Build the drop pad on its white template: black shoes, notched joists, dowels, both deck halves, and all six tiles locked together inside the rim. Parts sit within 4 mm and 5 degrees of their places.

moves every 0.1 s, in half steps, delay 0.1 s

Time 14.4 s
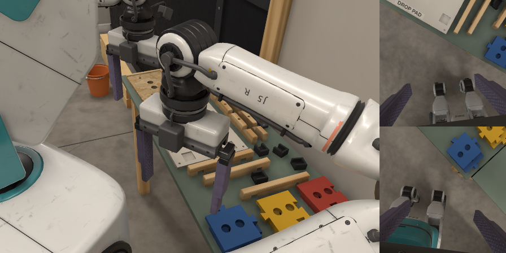C537 R505609343500600500588500452128e563555297 L479607405500600500588500452128e405552404

hold
B500500504
B500500513
B500500525
B500500537
L498500500 B500500548
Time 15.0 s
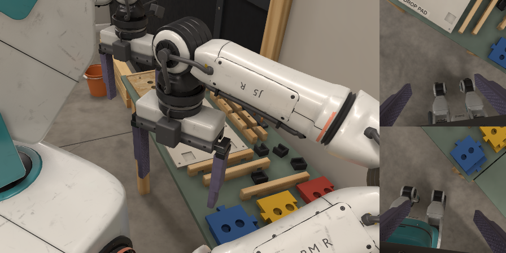C537 R502609347500600500591500459128e563555306 L472607408500600500591500459128e398552402

R498500502 L498500500 B500500557
B500500564
L498500500 B500500570
L498500500 B500500573
B500500574
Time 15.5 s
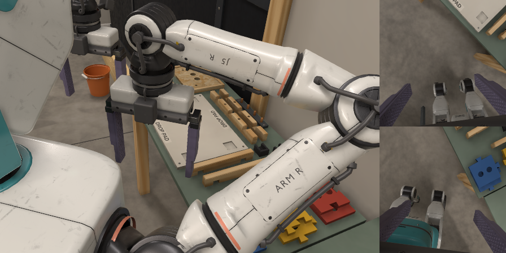C537 R488609361500600500599500483128e558555337 L444607412500600500599500483128e374552388

B500500573
B500500570
B500500564
B500500556
B500500547
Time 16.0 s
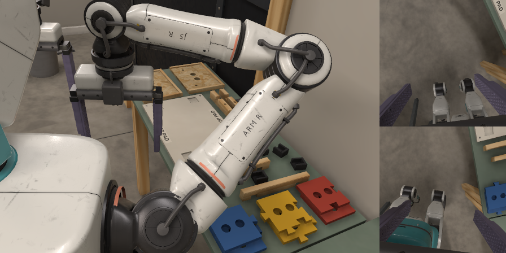C537 R471609372500600500600500509128e545555367 L415607410500600500600500509128e354552368

L502500500 B500500536
R502500500 B500500524
B500500512
L502500502 B502500503
B508500500
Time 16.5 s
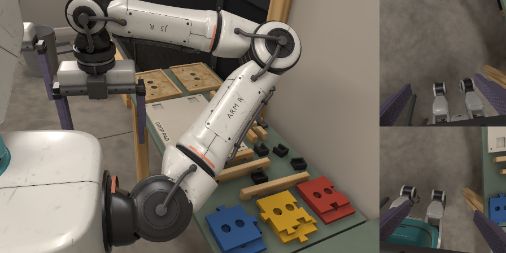C537 R466609374500600500599500517128e539555375 L407606408500600500599500517128e349552361

B516500500
B525500500
B532500500
B539500500
R500500500 B546500500
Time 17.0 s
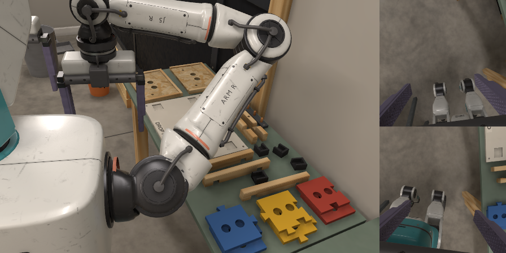C537 R463609389500600500599500517128e537555390 L405606422500600500599500517128e347552376

B552500500
B556500500
B560500500
B564500500
B567500500
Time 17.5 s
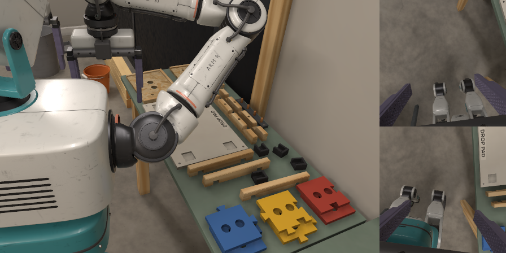C537 R458609420500600500599500517128e532555421 L399606454500600500599500517128e341552408

B568500500
B569500500
B569500500
B567500500
B565500500
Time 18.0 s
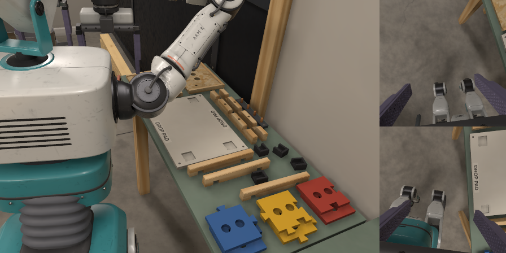C537 R451609459500600500599500517128e525555459 L393607492500600500599500517128e335552446

B562500500
B559500500
B554500500
B548500500
B542500500
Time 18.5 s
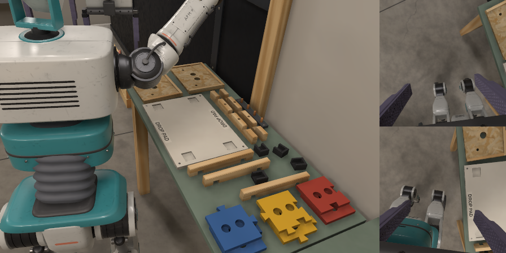C537 R446609490500600500599500517128e520555491 L387607524500600500599500517128e329552477

B535500500
B528500500
B520500500
B513500500
hold
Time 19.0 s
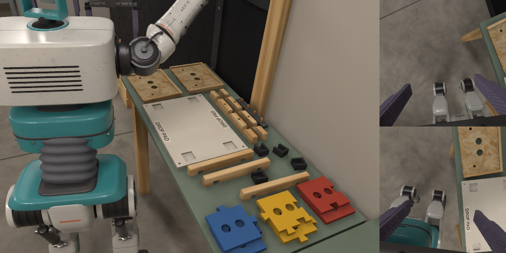C537 R443609504500600500599500517128e517555505 L385607538500600500599500517128e327552491

B501500496
B500500488
B502500480
L502500502 B503500472
B504500464
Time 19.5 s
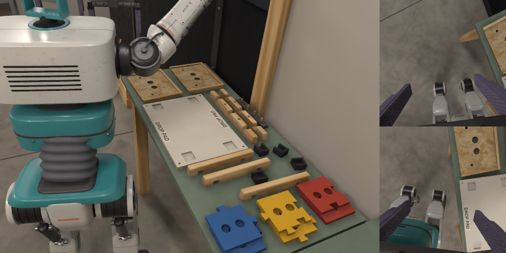C537 R447609503500600500599500511128e521555500 L391607540500600500599500511128e331552497

R502500500 B505500457
L502500500 B506500450
B506500444
B507499438
R502500498 B507499433
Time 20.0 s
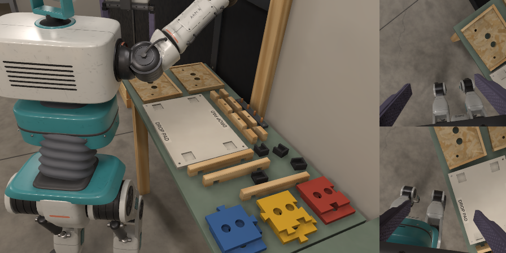C537 R461609499500600500600500491128e533555480 L413606546500600500600500491128e345552516

L502500500 B507500429
B508500426
B508499423
B508499421
B508499420
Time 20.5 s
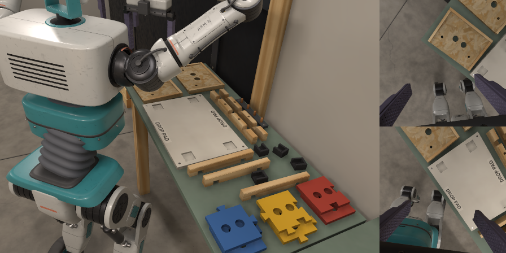C537 R478609487500600500593500463128e542555449 L446607547500600500593500463128e373552538

B508500420
B508500421
B508499422
B508499424
B508500428
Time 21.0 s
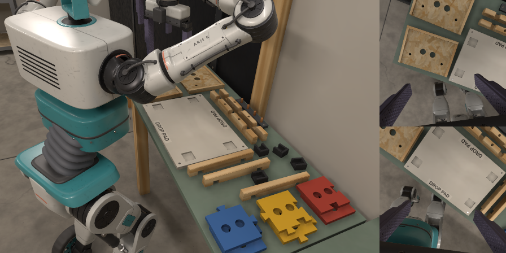C537 R492609471500600500577500436128e541555415 L480607537500600500577500436128e407552551

B507500432
B507500437
B506499442
B505499448
B505500455
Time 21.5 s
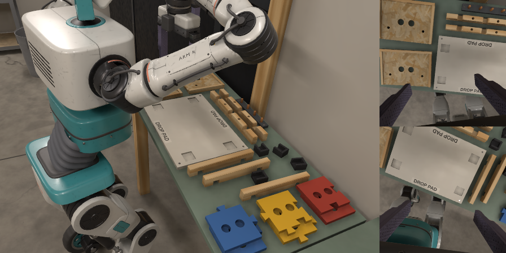C537 R499609455500600500560500420128e533555390 L503607523500600500560500420128e435552553

L498500500 B504500462
B503500470
R500500502 B502500477
B502500485
L498500502 B501500494
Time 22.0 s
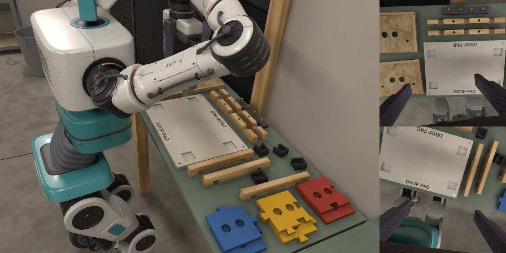C537 R501609448500600500551500414128e528555380 L511607515500600500551500414128e448552553

hold
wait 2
R500500500
hold
hold
R510488501500506500460 L499488512500498500460
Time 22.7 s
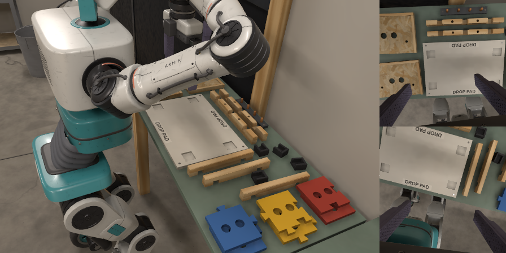C537 R501609449500600500551500414128e528555380 L511607515500600500551500414128e448552553

R524480502500516500460 L500480526500496500460
R545498504500530500460 L500494548500492500460
R563524506500542500460 L500518572500488500500
R581554509500552500460e511526487 L500546592500484500460
R591578510500560500463e513532487 L499566602500482500460
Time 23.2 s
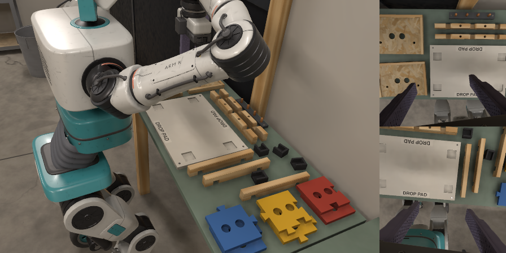C537 R512611450500600500526500403076e529559377 L512607528500600500557500418085e443556560

R593588510500562498500 L499572604500482500460
R595590510500562498500 L501572604500484500469
R595588510500562498500 L501572606502482500500e483534530
R595588510502562498500 L499572606502482500500
R595590510502562498500 L499572604502482500500
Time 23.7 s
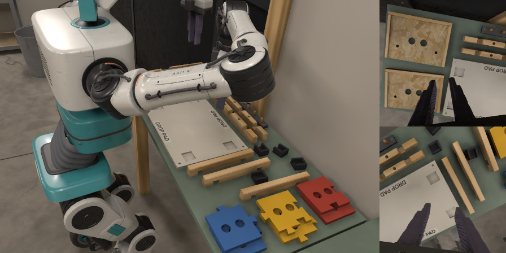C537 R538635452499600499467499406050e534569377 L512627558500600500570500429026e437567570

R595590510500562498500e518528522 L501574602500482500500
R595588512500562498500 L500572594500484500500
R593588512502562498500 L499568580502486500500
R585590509502556498500 L501550556502490500500
R573584508500548496500 L501530532
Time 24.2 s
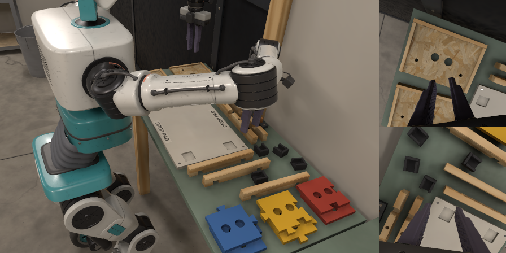C537 R564660454499600500420499440050e540579386 L512647583499600499580500441026e438578574

R551562508500534496500 L501514514502498498500
R531538507502520498500
R514516505502510498500
hold
hold
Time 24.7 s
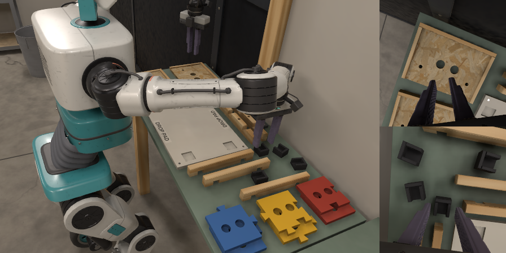C537 R574672455500600499408499461050e542584391 L512650586500600500581500442026e437579574

hold
R500508500
R500516500502498500500
R500524500
R498526500
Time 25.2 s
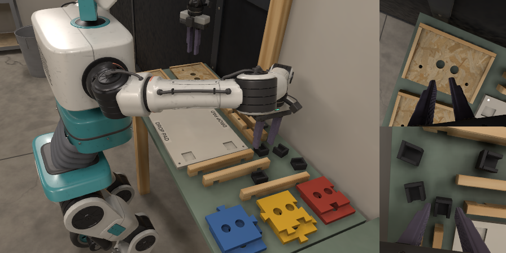C537 R574674455500600500408500460050e542586391 L512650586500600500581500442026e437579574

R498524500
R500518502e501500508
R500510500
R500502500
hold
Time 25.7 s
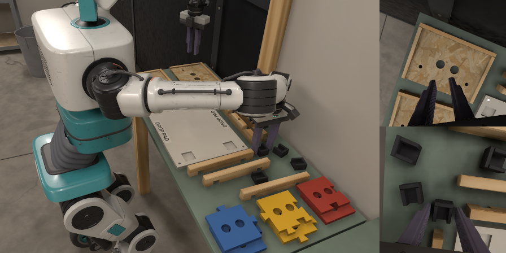C537 R574679455500600500408500460050e542586392 L512650586500600500581500442026e437579574

R500500500500500500460
R500500500500500500460
R500500500500500500460
hold
R500500500500500500460
hold
R500498500
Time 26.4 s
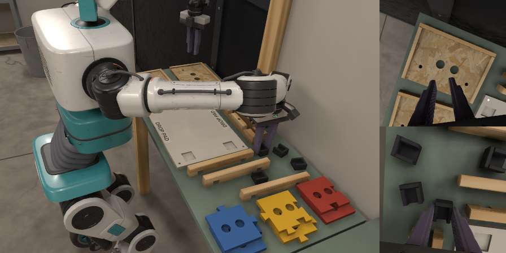C537 R574679455500600500408500460033e542586392 L512650586500600500581500442026e438579574

R500490500
R498478500
R492456501
R480442502
R462450505
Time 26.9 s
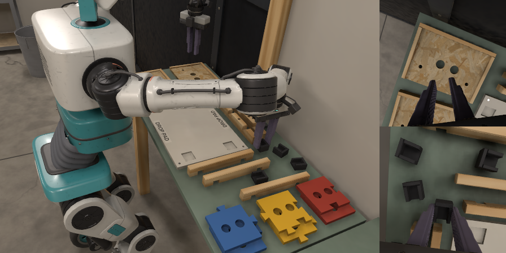C537 R572670455500600501408501460033e541582389 L512650586500600500581500442026e438579574

R445472509
R431492510
R425510511
R429526510500498502500
R439536509
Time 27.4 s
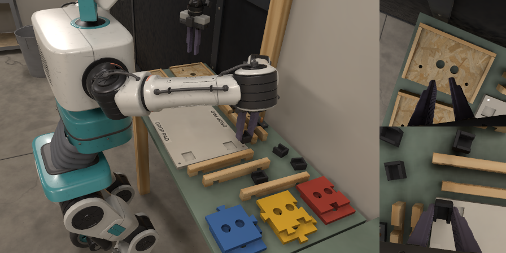C537 R554670458501600500409501459033e540580387 L512650586500600500581500442026e438579574

R454530506
R472518504e501498508
R488508501
hold
hold
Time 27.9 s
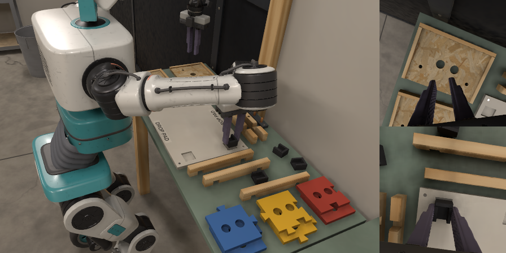C537 R547674459500600501409500459033e540580389 L512650586500600500581500442026e438579574

R500500500
R500502500
R500506502
R500512502
R500514500
R502512500
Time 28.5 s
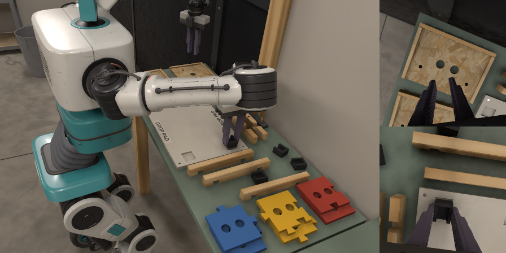C537 R547676459500600500409500459033e541581389 L512650586500600500581500442026e437579574

R502510500
R500508500
hold
hold
R500502500498500500517
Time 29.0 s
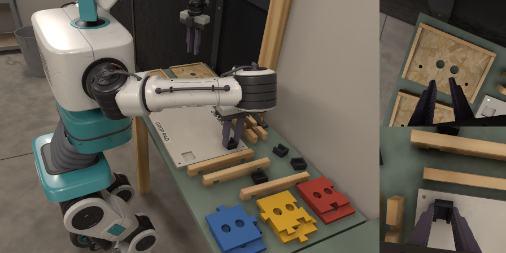C537 R547678459500600500409500459033e541582390 L512649586500600500581500442026e437579574

hold
hold
hold
hold
hold
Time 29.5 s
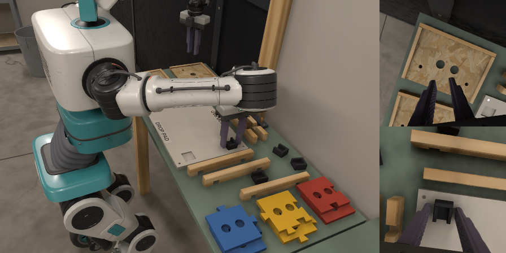C537 R547678459500600500409500459050e541582390 L512650586500600500581500442026e437579574

R498494500
R500484500
R506464499500498500500
R516442499498496498500
R536440499496494498506
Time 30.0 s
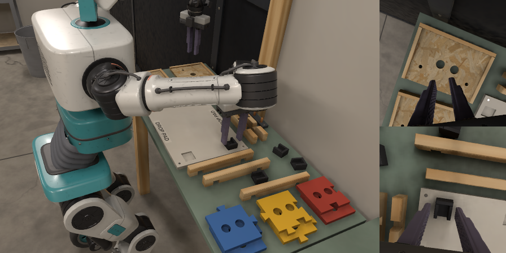C537 R549670459501600499409500458050e540579389 L512650586500600500581500442026e437579574

R558458497496490498500
R576482493494488497500
R590498492490484495500 L500500500
R598510493489482493500e506504540
R600520493491482493500
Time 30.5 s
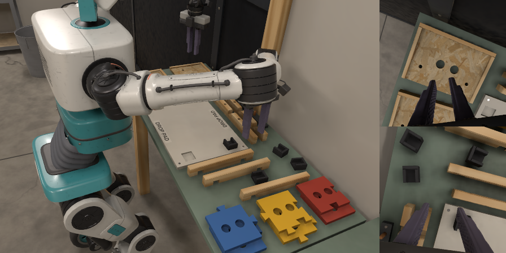C537 R570665457504600492416499446056e541579395 L512649586500600500581500442026e437579574

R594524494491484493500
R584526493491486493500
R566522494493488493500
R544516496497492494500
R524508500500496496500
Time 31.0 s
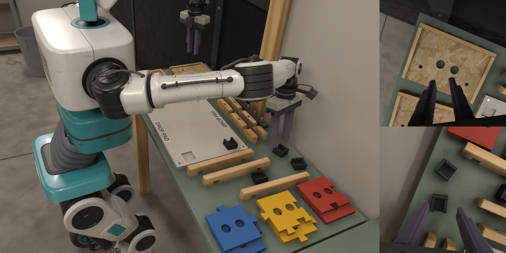C537 R590671456510599487423499436056e542585405 L512650586500600500581500442026e437579574

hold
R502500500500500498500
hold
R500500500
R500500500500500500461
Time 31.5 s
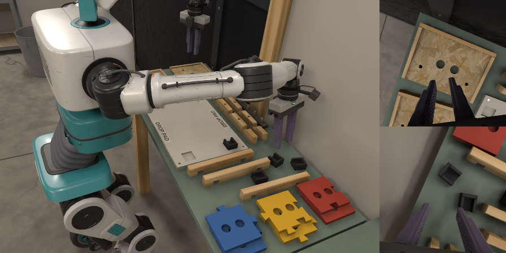C537 R591672456511598487423500436056e542585405 L512650586500600500581500442026e437579574

R497500494502500502500
R493500487506502503500
R485502471513502509500
R478502458517502515500
R480502460515504515500
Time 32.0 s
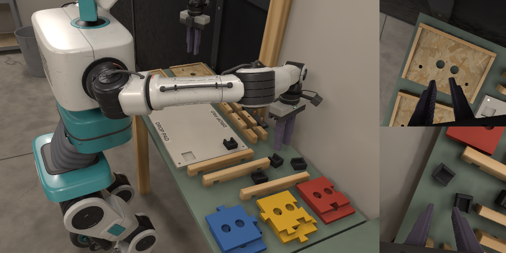C537 R588672449505600495422501437017e542585394 L512650586500600500581500442026e437579574

R486502473511502509500
R493502489
R498500496500500502500
hold
hold
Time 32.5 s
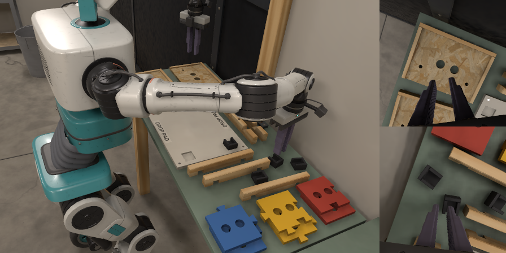C537 R586672446500600500422500438017e541586388 L512650586500600500581500442026e437579574

R500500498500502500500
R500500496
R498502496500502500500
R498502496
R500500496500502500500
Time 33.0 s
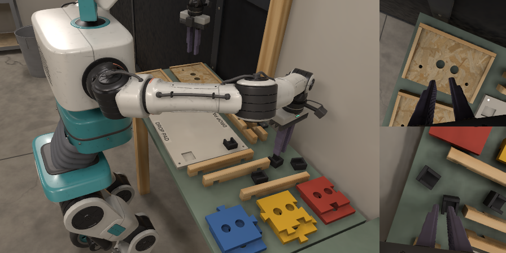C537 R586672445500600500421500439017e541586387 L512650586500600500581500442026e437579574

hold
hold
hold
R498508502
R498516502
R500522500
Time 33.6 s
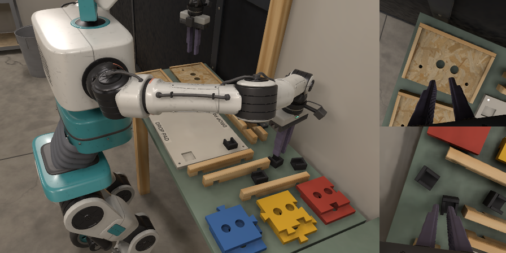C537 R586674445500600500420500439017e541587387 L512650586500600500581500442026e437579574

R500524498
R500522500
R500516500500500500483
R500508500
hold
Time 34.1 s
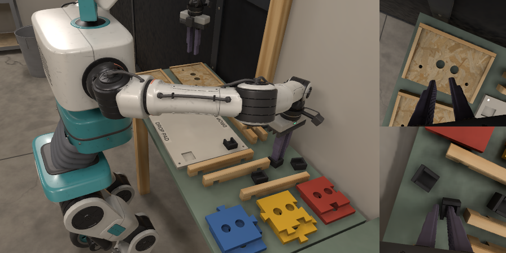C537 R586679445500600500420500439016e542589388 L512650586500600500581500442026e437579574

hold
R500500500
hold
R500498500
R500488500
R498474500
R488452501
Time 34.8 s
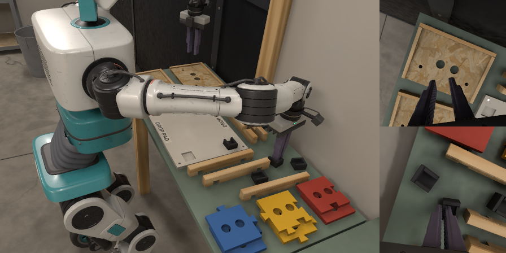C537 R586677445500600500420500439006e542588387 L512650586500600500581500442026e437579574

R474434500500502500500e493462485
R450444500500504502500
R426466499498506502500
R407486498498508502500
R398496499500510502500
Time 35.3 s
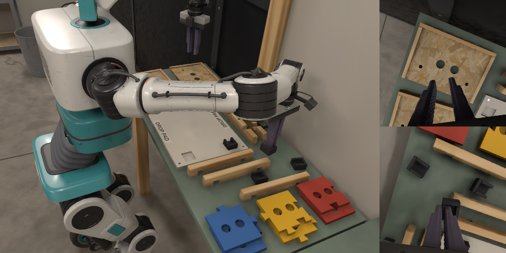C537 R572664445501600500418500442006e538580379 L512650586500600500581500442026e437579574

R392500500500510502500
R392502500500510502500
R392506500500510502500e491488485
R392510500500510502500
R392520500500510502500
